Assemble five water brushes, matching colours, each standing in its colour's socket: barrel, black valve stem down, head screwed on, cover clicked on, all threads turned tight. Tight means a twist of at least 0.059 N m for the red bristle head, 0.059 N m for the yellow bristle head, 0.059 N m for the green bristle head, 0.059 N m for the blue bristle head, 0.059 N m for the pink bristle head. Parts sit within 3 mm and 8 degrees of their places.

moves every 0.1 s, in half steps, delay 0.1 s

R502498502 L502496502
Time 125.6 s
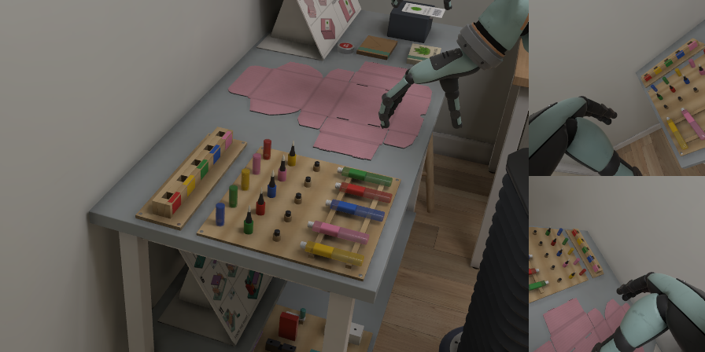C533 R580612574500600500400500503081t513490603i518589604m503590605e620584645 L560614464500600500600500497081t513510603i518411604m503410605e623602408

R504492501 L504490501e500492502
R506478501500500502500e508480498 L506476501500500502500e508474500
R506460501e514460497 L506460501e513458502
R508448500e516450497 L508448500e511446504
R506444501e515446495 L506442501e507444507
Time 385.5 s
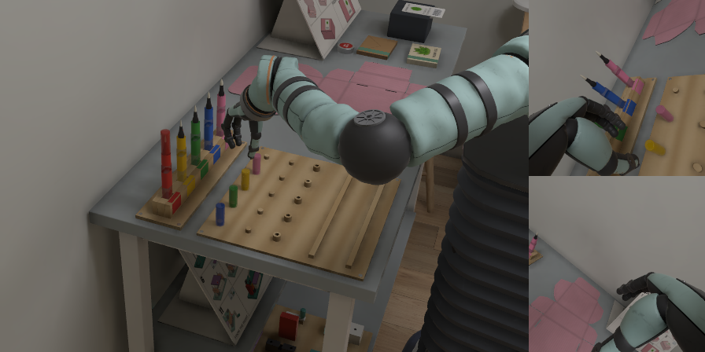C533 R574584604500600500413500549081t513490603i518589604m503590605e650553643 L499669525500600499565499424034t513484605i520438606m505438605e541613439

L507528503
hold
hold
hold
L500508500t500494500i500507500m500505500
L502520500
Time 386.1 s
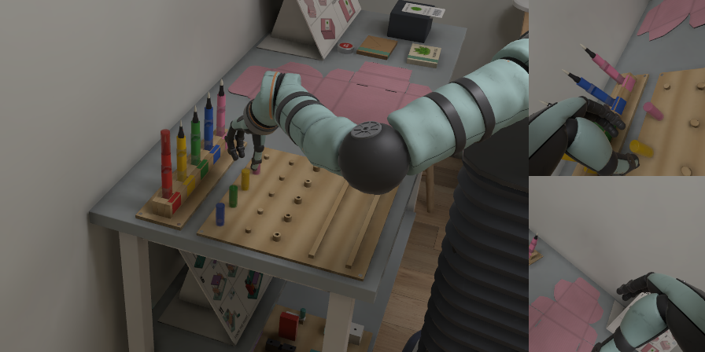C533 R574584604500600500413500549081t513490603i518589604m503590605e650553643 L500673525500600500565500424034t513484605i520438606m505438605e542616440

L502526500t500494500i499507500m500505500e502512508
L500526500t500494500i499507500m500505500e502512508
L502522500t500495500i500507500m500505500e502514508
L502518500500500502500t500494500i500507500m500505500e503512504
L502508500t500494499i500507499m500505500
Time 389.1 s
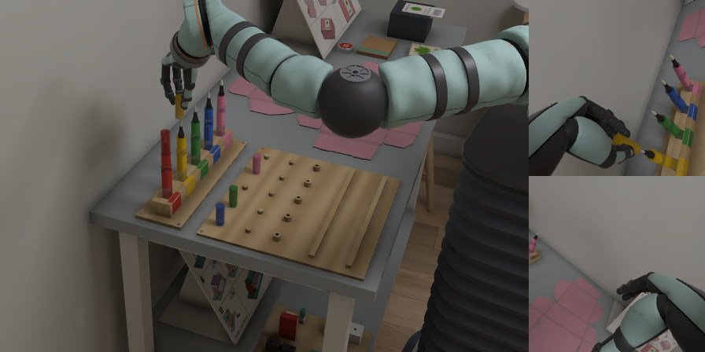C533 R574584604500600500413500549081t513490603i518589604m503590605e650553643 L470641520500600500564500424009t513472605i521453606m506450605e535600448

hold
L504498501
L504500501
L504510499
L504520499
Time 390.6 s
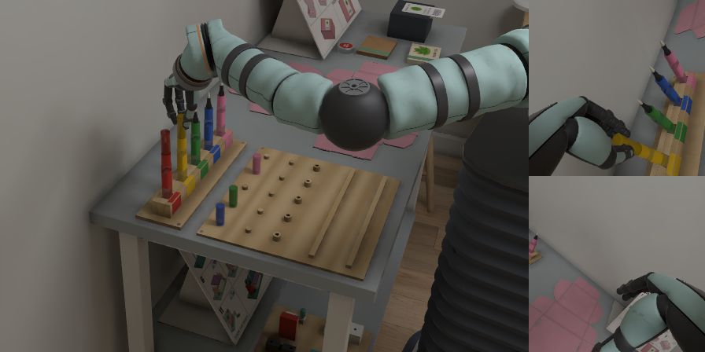C533 R574584604500600500413500549081t513490603i518589604m503590605e650553643 L471651520500600500565500424009t513473604i521452606m506450605e535605448

Lt501497500i499502500m500501500
L502500500t500501500i500499500m500499500
L502498500
Lt500501500i500498500m500498500
L502496500t500502500i500497500m500497500
L502492500t500503500i500496500m500496500
L506468499t500508499i500489499m500491500
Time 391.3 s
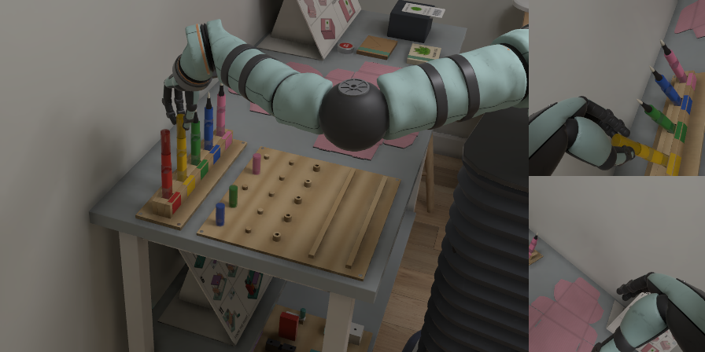C533 R574584604500600500413500549081t513490603i518589604m503590605e650553643 L470651520500600500565500424014t513475605i521450606m506447605e535605448

L517448494t500508499i500488499m500491500
L551464481t500506500i499491500m500494501
L585498468500498500500m500498500
L595536464
L587566466
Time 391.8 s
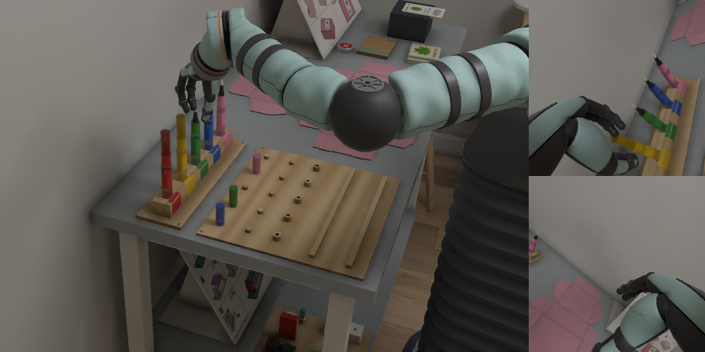C533 R574584604500600500413500549081t513490603i518589604m503590605e650553643 L483646516499600500565501424033t512483604i520437606m506438605e541600435

L561592478
L533604489
L515588495
L508562498500500498500
L506532499
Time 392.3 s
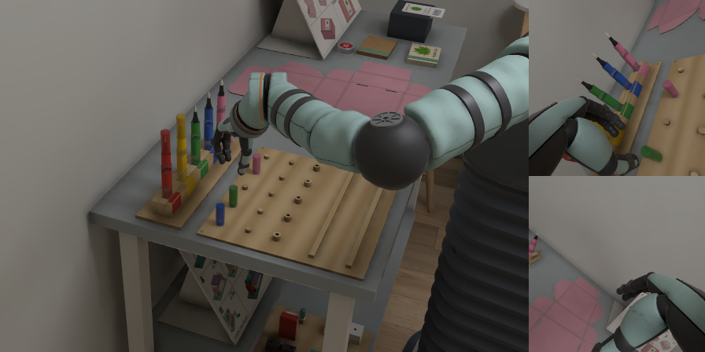C533 R574584604500600500413500549081t513490603i518589604m503590605e650553643 L494670511500600500565500424034t512484605i520437606m506438605e545610431

hold
hold
hold
L500510500t500496500i500504500m500502501
L500522500t500494500i500507500m500504501
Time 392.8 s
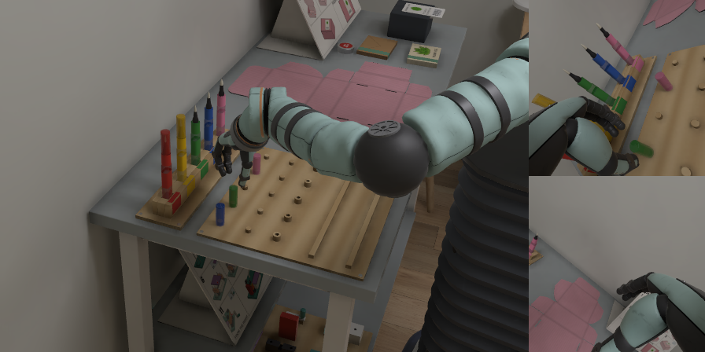C533 R574584604500600500413500549081t513490603i518589604m503590605e650553643 L495673511500600500565500424034t512484605i520437606m506438605e545611431

L502526502500502500500t500494500m500505500
L502526500t500495500i500507500m500506500
L502522500t500495500i500507500m500506500
L502516500t500496500i500507500m500506500
L502508500t500496500i500507500m500506500
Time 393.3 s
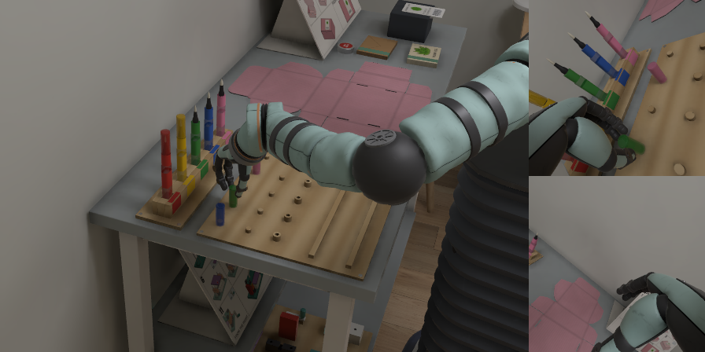C533 R574584604500600500413500549081t513490603i518589604m503590605e650553643 L494681511500600500565500424016t513475605i520448606m506446606e546615433

Lm500506500
Lt500501500i500501499m500506500
Lm500506500
Lt501494498i499506498m499502498
Lt501491498
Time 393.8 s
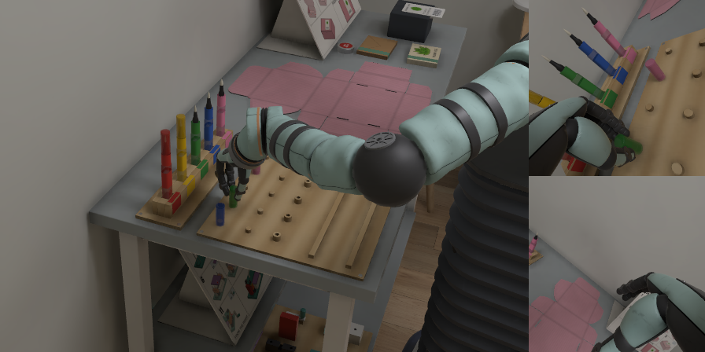C533 R574584604500600500413500549081t513490603i518589604m503590605e650553643 L494682511500600500565500424011t512476605i520451606m506453606e546616433

Lt501492498
hold
hold
L502492500
L502470500
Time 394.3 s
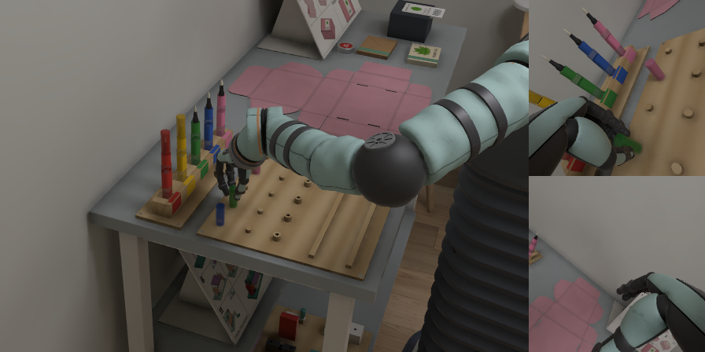C533 R574584604500600500413500549081t513490603i518589604m503590605e650553643 L494682511500600500565500424009t512474604i521452606m505452605e546616433

L502444502
L500424508t501493499
L498410519i499506498
L495394536
L490384551t501493498
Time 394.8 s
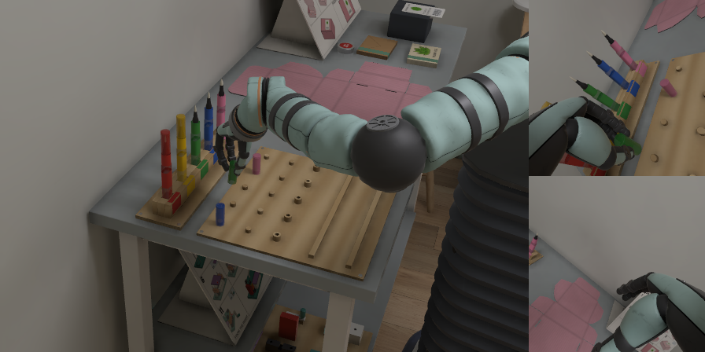C533 R574584604500600500413500549081t513490603i518589604m503590605e650553643 L493664514500600500565500424009t512474605i521452606m505452605e543606433

L475388560
L460404563t501492498
L445434560i498506498m500502500
L435464552
L444492536i498507498
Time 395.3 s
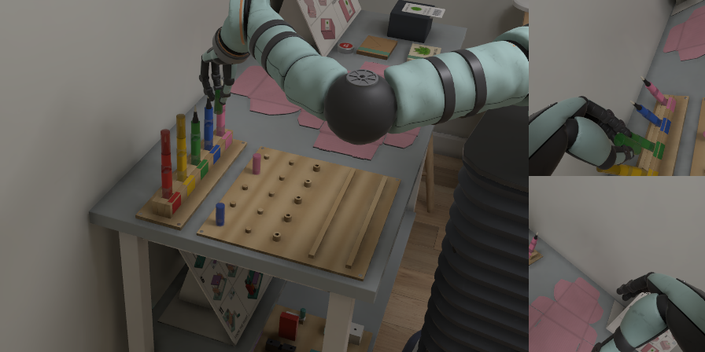C533 R574584604500600500413500549081t513490603i518589604m503590605e650553643 L482640530501600500565499424009t512473605i521452606m505452605e534600451

L463508520m500503499
L483508506
L496502499
hold
hold
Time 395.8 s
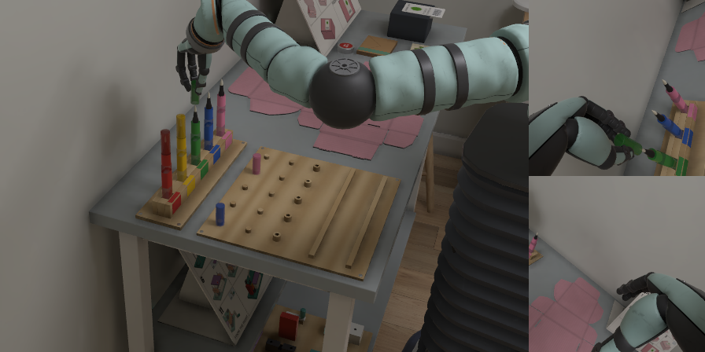C533 R574584604500600500413500549081t513490603i518589604m503590605e650553643 L475641534500600500565500424008t512474605i521452606m505453605e532602456

hold
hold
L502500502
L503502504
L502510502
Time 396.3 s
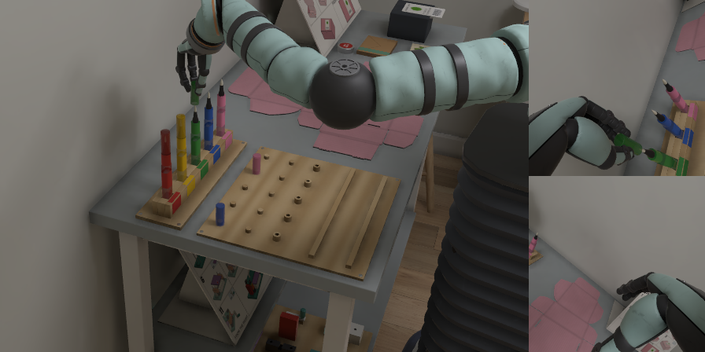C533 R574584604500600500413500549081t513490603i518589604m503590605e650553643 L475642534500600500565500424008t512474605i521452606m505453605e532602457

L502520500
L504526499
L504528501
L502526500
L502522500
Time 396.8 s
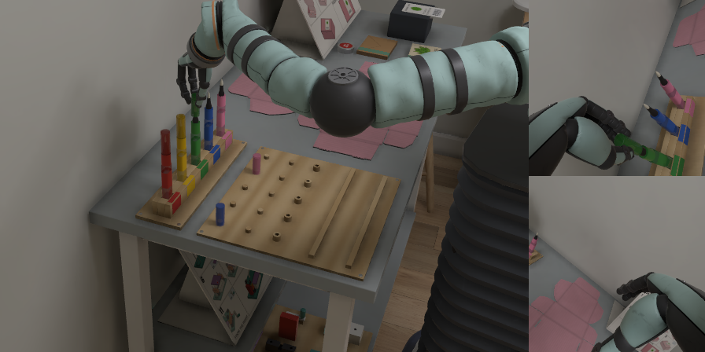C533 R574584604500600500413500549081t513490603i518589604m503590605e650553643 L475649534500600500565500424008t512474605i521452606m505453605e533606457

L502512500
hold
hold
hold
L502500500t502493498i498505498m500501499
Lt501498500i499502500m500501500
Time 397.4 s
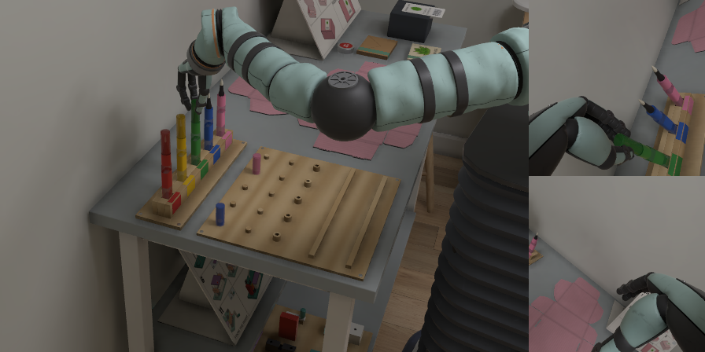C533 R574584604500600500413500549081t513490603i518589604m503590605e650553643 L475651535500600500565500424009t512474605i521452606m505453605e533607457

Lt500501500i500499500m500499500
Lt500501500i500499500m500499500
L502498500t500502500i500498500m500498500
L502492500t500502500i500497500m500497500
L505468497t500505499i500493499m500493500
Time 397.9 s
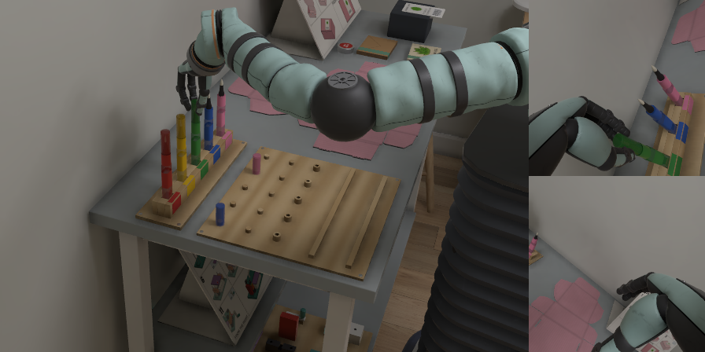C533 R574584604500600500413500549081t513490603i518589604m503590605e650553643 L475651535500600500565500424014t512476605i521450606m505451605e533607457

L514450491t501509499i500488499m500488500
L542464467i500489499m500489500
L568492441t501504500
L574516422
L563534410i499500500e543484408
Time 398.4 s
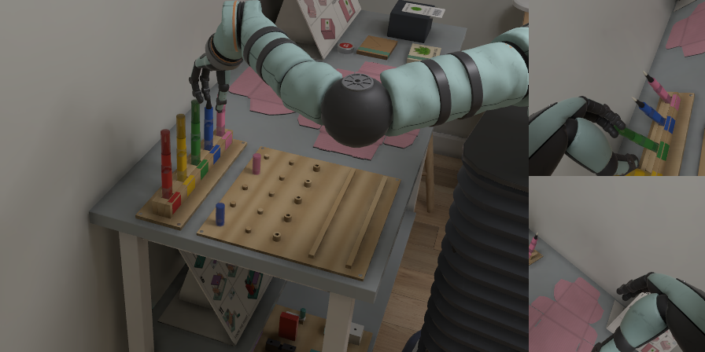C533 R574584604500600500413500549081t513490603i518589604m503590605e650553643 L487646523499600500565500424034t513484604i521437605m505438605e538602441

L534552405e543488422
L507566405
L493576414
L491580426500500500500
L495570454
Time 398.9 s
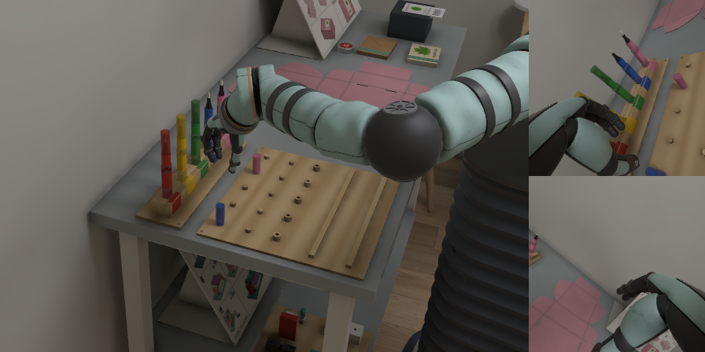C533 R574584604500600500413500549081t513490603i518589604m503590605e650553643 L490665500500600501565500424034t513484604i520438605m505438605e548603425

L500556480
L503530495
hold
hold
hold
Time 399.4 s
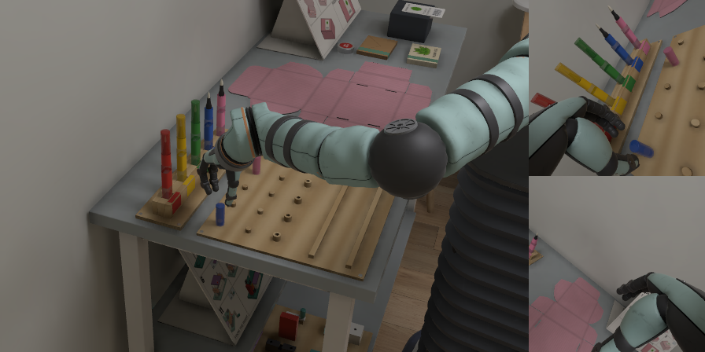C533 R574584604500600500413500549081t513490603i518589604m503590605e650553643 L489673497500600500565500424034t513484604i520438605m505438605e549606425

L502496500
hold
L502502500t500495500i500504500m500505500
L502514500
L502522502t500495500i500505500m500505500
L502524502t500496500i500505500m500505500
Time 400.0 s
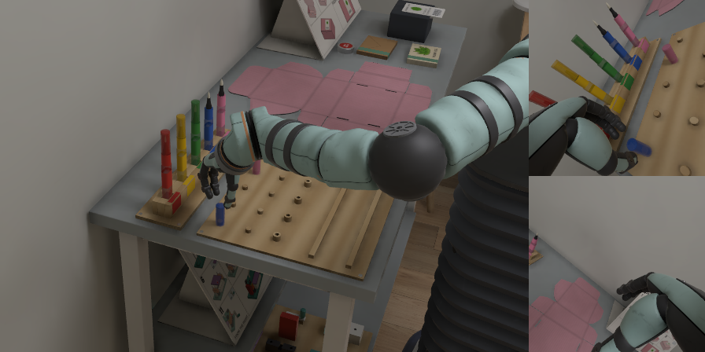C533 R574584604500600500413500549081t513490603i518589604m503590605e650553643 L489676497500600500565500424025t513480604i520442605m505442605e549608426

L502524500t500496500i500504500m500505500
L502520500t500496500i500505500m500505500
L502512500t500496500i500505500m500505500
Lt500496500i500505500m500505500
Lt500496500i500505500m500505500
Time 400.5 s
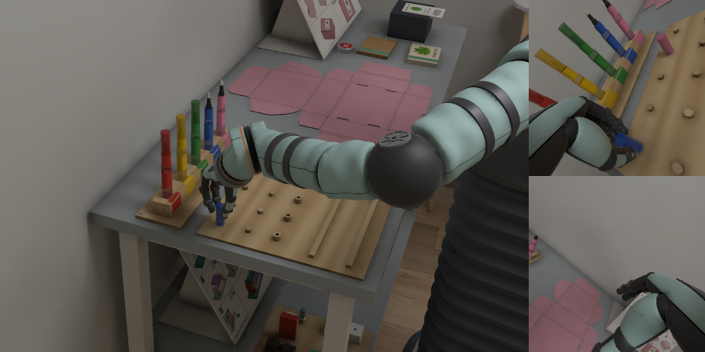C533 R574584604500600500413500549081t513490603i518589604m503590605e650553643 L489682497500600500565500424012t513474605i520449605m505450606e549612427

Lt500501500i501500500m500505500
Lt500501500m500506500
Lt500497499i500503499m500501499
Lt501491498i499505499m500501498
Lt500493499m500500499
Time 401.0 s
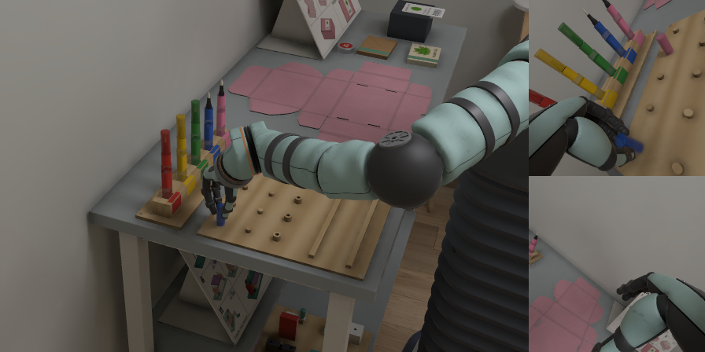C533 R574584604500600500413500549081t513490603i518589604m503590605e650553643 L489681497500600500565500424010t513474605i521451605m505454605e549612427

Li499503499
Lt501494499i499504499m500502499
L504484499
L502462500t501494498
L503444505
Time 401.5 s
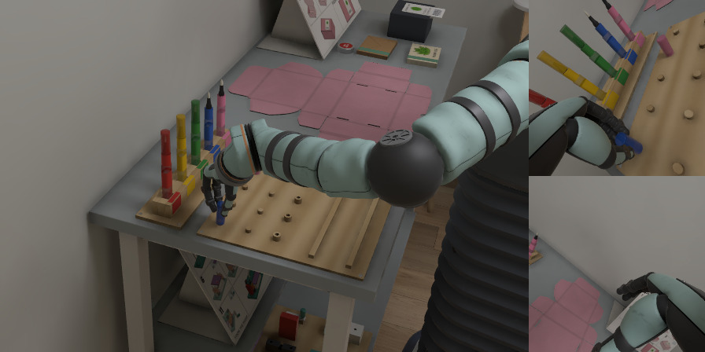C533 R574584604500600500413500549081t513490603i518589604m503590605e650553643 L489678497500600500565500424009t512473605i520450606m505454605e549609426

L505432515
L507424535
L511424563
L513424585i499505498
L515422595t501494498
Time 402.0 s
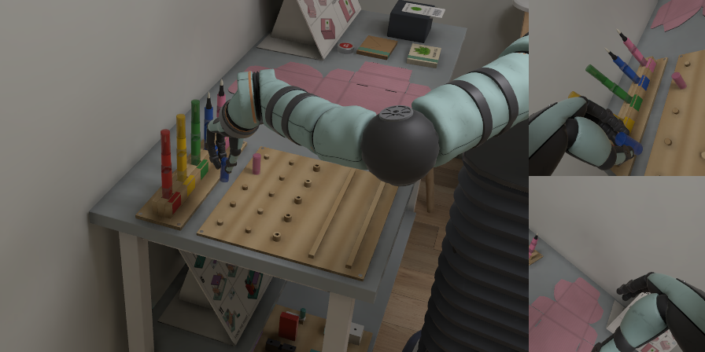C533 R574584604500600500413500549081t513490603i518589604m503590605e650553643 L491661507500600500565500424009t512473604i520450606m505454605e546604428

L516424597t501493498
L512426598t501492498
L497434595
L477450590
L466466582
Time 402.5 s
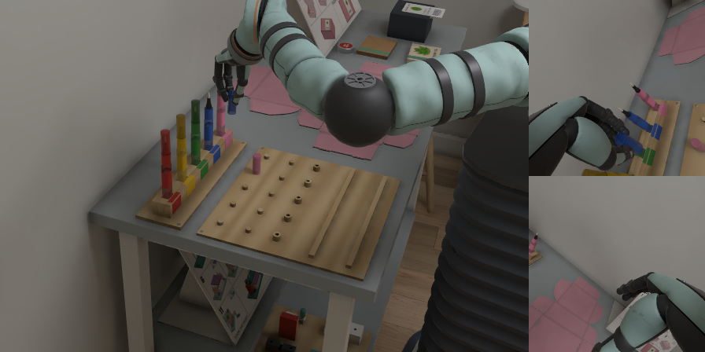C533 R574584604500600500413500549081t513490603i518589604m503590605e650553643 L491642534500600500565500424008t512473604i520450605m505454605e536602445

L461480569
L463494550
L467506529
L478510513
hold
